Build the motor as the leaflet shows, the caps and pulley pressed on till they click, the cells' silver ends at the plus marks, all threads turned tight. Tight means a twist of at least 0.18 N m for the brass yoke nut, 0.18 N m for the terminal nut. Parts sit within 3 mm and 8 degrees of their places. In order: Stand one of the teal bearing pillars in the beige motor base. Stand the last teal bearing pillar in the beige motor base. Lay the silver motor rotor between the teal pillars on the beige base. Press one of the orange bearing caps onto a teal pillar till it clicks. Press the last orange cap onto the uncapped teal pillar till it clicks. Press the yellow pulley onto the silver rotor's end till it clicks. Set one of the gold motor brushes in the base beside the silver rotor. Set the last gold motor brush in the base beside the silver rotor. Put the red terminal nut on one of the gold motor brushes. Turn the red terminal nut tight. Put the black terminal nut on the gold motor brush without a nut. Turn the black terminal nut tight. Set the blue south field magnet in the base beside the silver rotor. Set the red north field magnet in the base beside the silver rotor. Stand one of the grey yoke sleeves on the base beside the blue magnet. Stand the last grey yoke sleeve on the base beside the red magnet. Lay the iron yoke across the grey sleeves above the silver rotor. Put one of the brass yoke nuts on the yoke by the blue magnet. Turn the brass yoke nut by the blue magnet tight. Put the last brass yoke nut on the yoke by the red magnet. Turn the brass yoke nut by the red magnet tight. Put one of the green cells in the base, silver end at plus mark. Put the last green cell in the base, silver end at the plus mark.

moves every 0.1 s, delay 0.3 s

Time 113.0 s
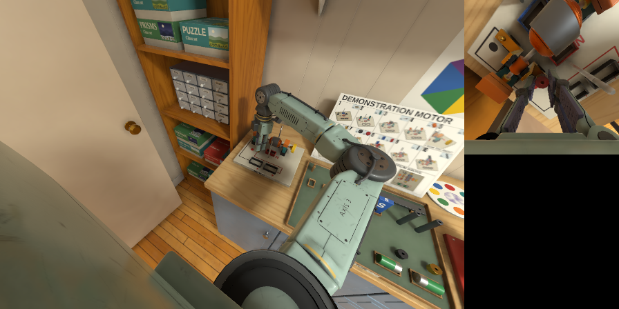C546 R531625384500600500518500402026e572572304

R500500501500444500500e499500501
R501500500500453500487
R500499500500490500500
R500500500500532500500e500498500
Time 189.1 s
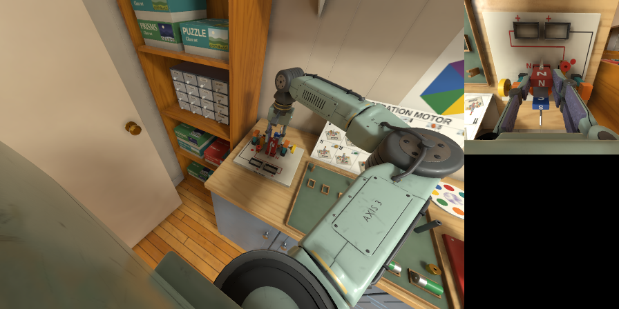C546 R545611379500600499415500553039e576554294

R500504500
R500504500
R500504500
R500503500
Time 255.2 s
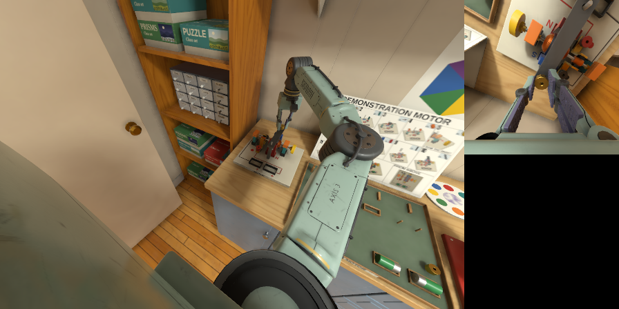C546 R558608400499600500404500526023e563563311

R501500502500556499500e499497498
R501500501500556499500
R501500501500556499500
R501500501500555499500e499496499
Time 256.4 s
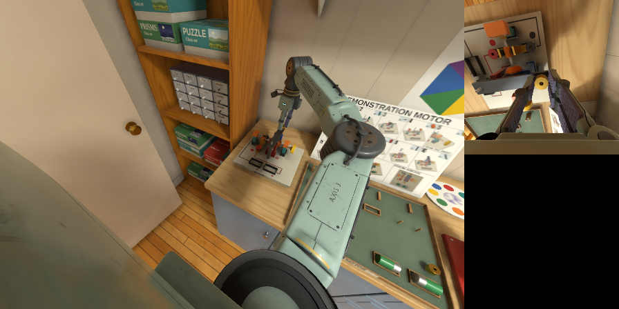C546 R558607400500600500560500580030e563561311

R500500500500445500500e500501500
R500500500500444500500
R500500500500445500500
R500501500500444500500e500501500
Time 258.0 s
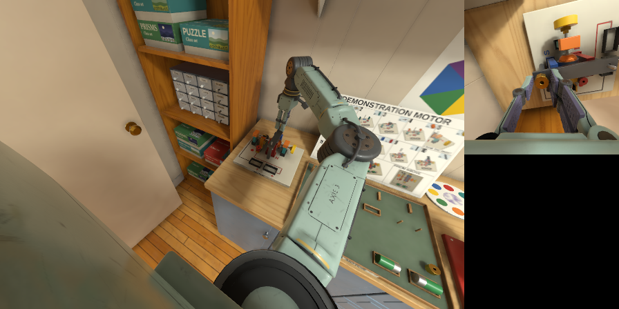C546 R558607400500600500447500415030e563563311

R500500500500446500500e500500500
R501500500500445500500
R500499501500445500500
R500501500500453500500e501500498
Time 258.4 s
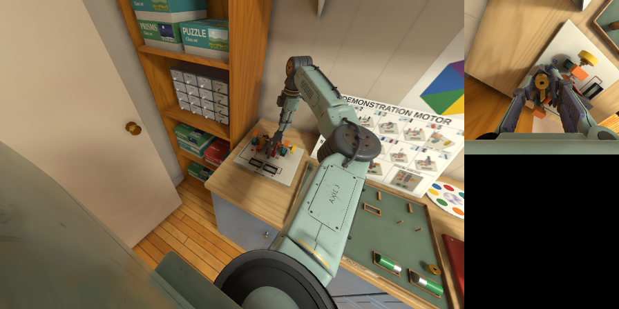C546 R558608400500600500528500404030e563564311

R500500500500466500500
R500499500500481500500
hold
hold
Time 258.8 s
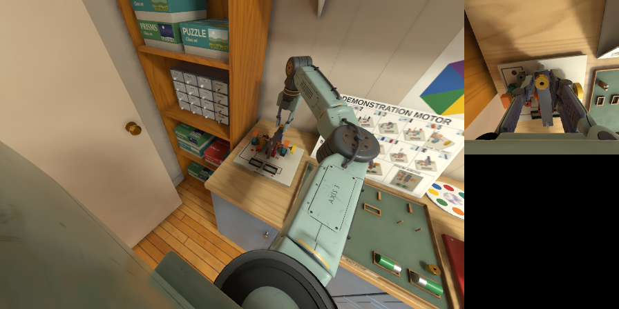C546 R558608400500600500585500448030e563564311

hold
R500500500500514500487
R500500500500529500500
R500500500500541500500e500497499
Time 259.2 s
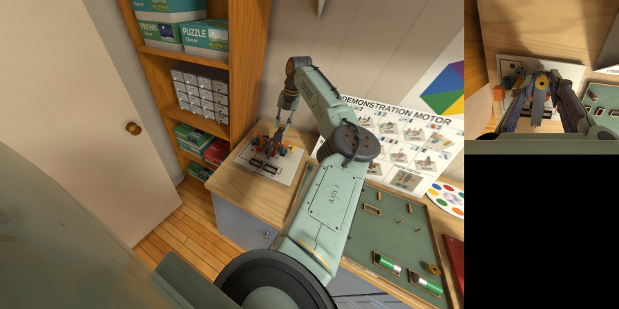C546 R558608400500600500590500457030e563564312

R500500500500551500500
R500500500500555500500
R500500500500556500492e500499500
R500500500500555500500
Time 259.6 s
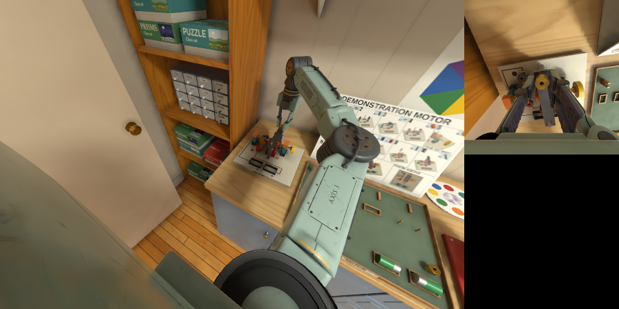C546 R558607400500600500561500421023e563563312

R500500500500556500500
R499500500500555500500e500497500
R499500501500555500500
R499500501500555500500
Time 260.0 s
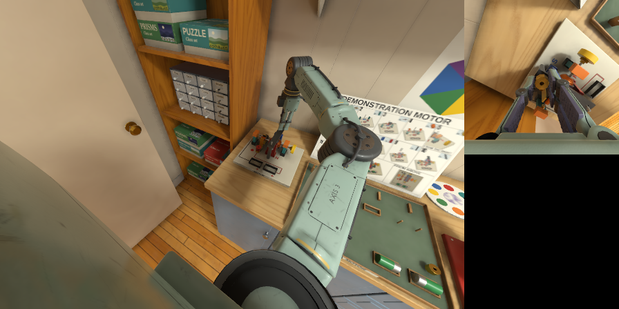C546 R558607400500600500482500402023e563564311

R499500501500555500500e499497501
R499500501500555500500
R500500501500556500500
R500500502500556500500e499498499
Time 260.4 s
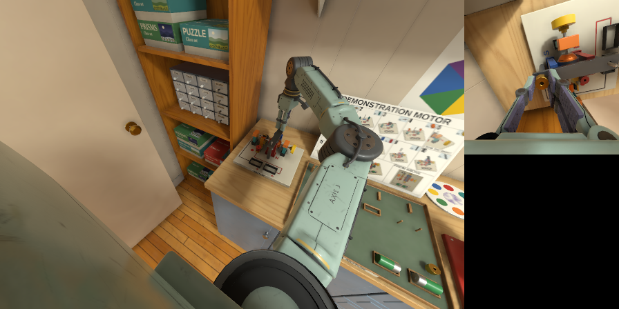C546 R558607400500600500415500447023e563563311

R500500502500555500500
R500500502501555500500
R500500502501555499500e500497500
R500499502501555499500
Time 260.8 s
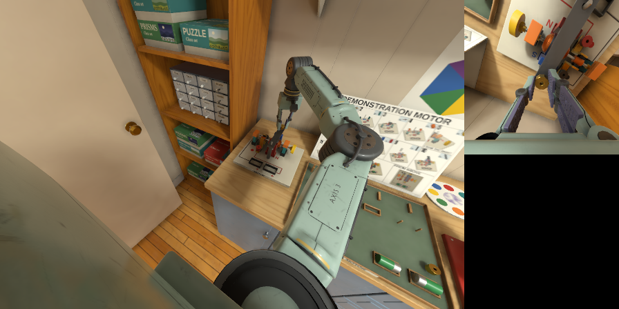C546 R558608400500600499404500527023e563562311

R501499502501556499500
R501499502500556500500e499498499
R501499502500555500500
R501499502500555499500e498496500
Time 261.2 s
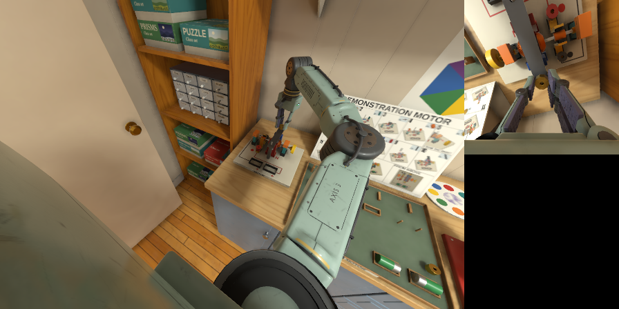C546 R558608400500600500465500594023e563562311

R500500500500495500500
hold
hold
hold
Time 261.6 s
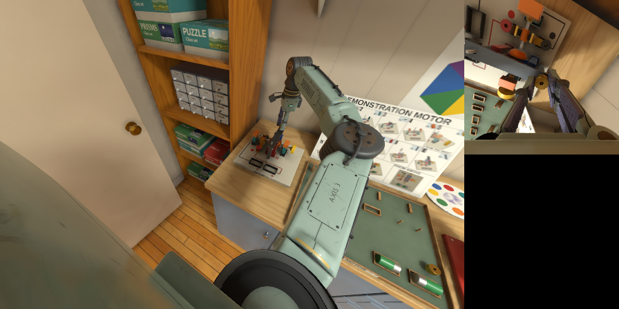C546 R558608400499600499523501597023e563561311

hold
R500500501500506499490
R501500502501514499500
R501500502501518499500
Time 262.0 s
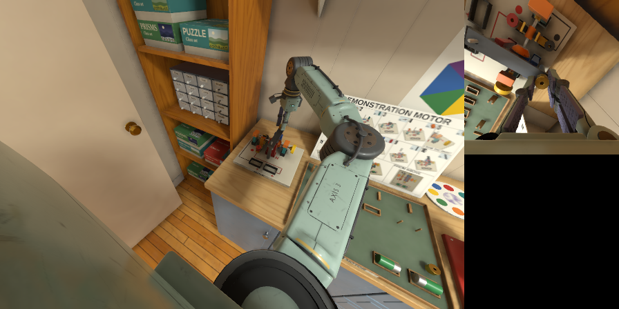C546 R558608400499600499501501600023e563562311

R501500502501517500500
R501500502500511500500
R501500501500505500500
hold
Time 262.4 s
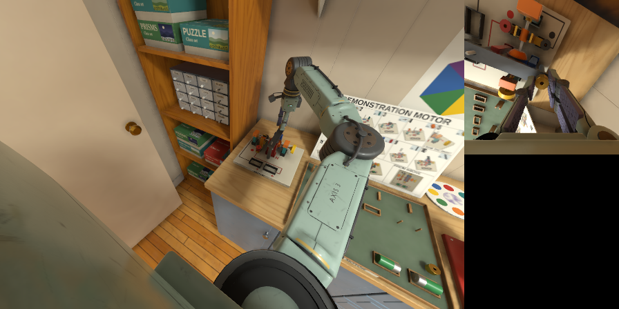C546 R558608400500600500522500598023e563562311

hold
R502500501501501500510
R502500501501501500507
hold
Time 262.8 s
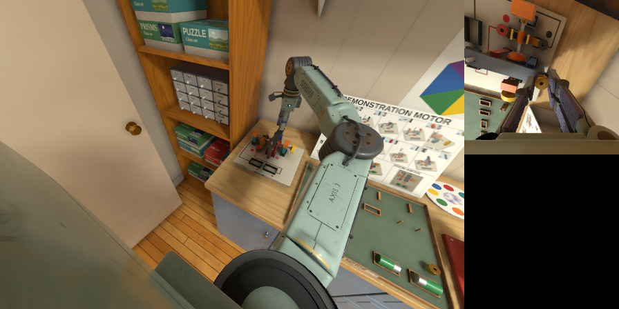C546 R558608400500600499525501597023e563562311

hold
hold
hold
R500493500
R501487498
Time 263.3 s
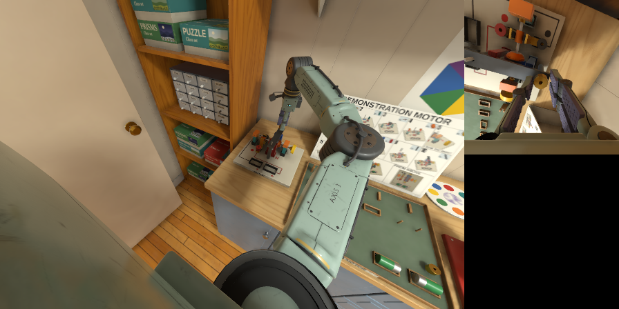C546 R558608400500600500526500597030e563562311

R505483491500498500500e505488493
R512485481499495500500
R520490468500491500500
R527497457500488500503
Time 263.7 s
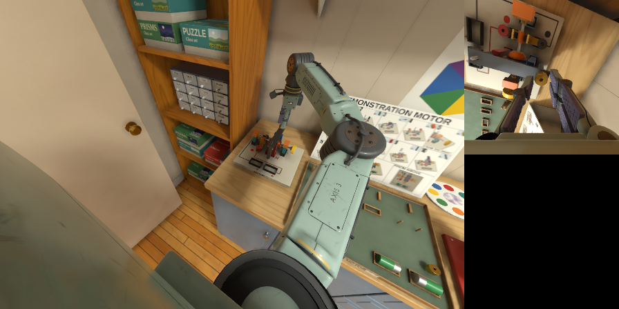C546 R560602397500600500523500597030e564559309

R531500450500487500500e539499451
R533501447499486500503e535499449
R533500447499486501500e530502449
R532500448499486501500e525504449
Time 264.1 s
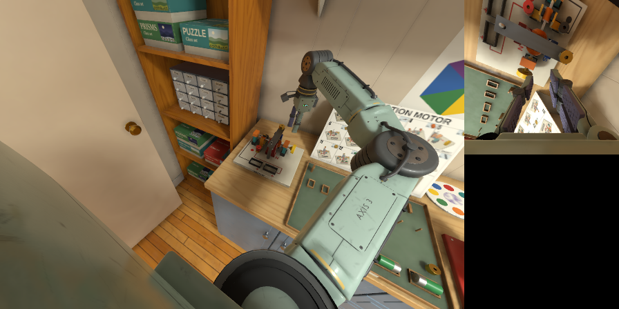C546 R570600381501600501509499600033e578558292

R532500448499486500500e521505449
R533500447499486500504e516498449
R533501448499486501500e512497448
R533501448499486501500e509500449
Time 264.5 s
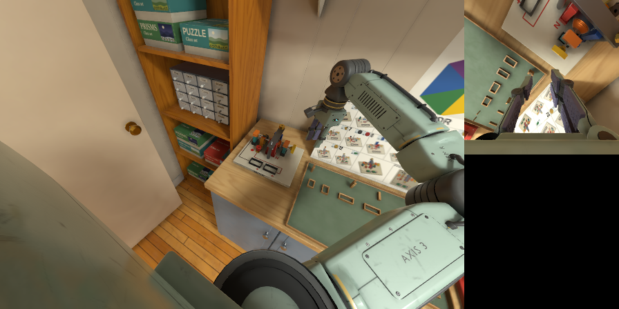C546 R583600358501600501487499599034e590559269

R533503447499486500500e504493447
R532505447499486500503e500494447
R533509447499486500500e499504449
R533514448500486500500e499515452
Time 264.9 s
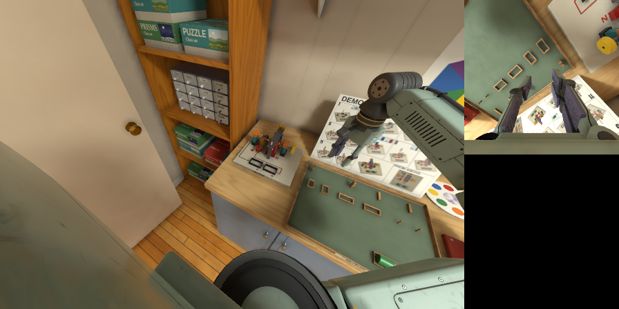C546 R599602332500600500464500593039e593558246

R533518448500486500500e497517455
R533520447499486500500e494517456
R532521448499486500500e492514461
R532522447499486500500e490515462
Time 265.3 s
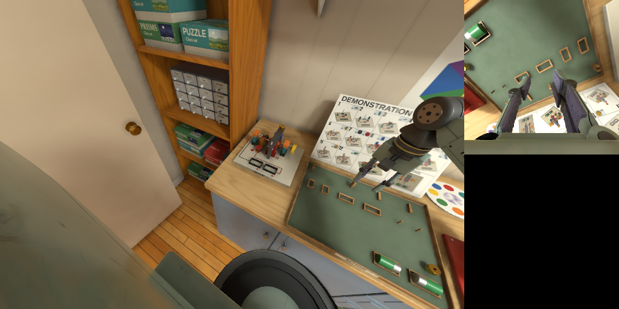C546 R613608309500600501445499584041e592562224

R532521448499486500500e489517465
R533522447499486500500e488514468
R532520449500486500500e488513472
R530517452500487499500e488511475
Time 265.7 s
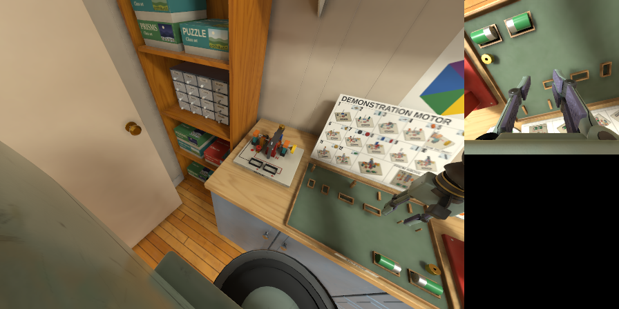C546 R625616288500600500431500572041e588569207

R524513461500489499500e492507484
R517509472499492500500
R509505486
R503502496500499499500
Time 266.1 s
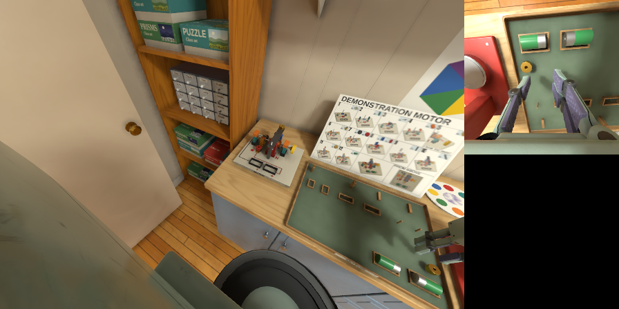C546 R637624268500600501418499558041e582574197

hold
hold
R500500500
hold
